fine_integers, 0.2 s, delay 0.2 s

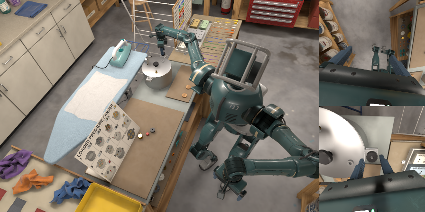R -108 -782 186, 0 1 -100, -76 -65 0, 44. L 440 288 423, -1 0 -100, 0 -100 0, 110. Base. Camera 773 409 1409, -33 -51 -79, -76 65 -11
-10776,-78218,18590,-28517,13055,95,4385,44009,28803,42259,31383,12,-81,11000,0,0,0

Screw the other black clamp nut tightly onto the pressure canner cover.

-6766,-74670,24067,-31383,1169,117,5184,44007,28834,42245,31380,12,-82,11000,-8,1,-3
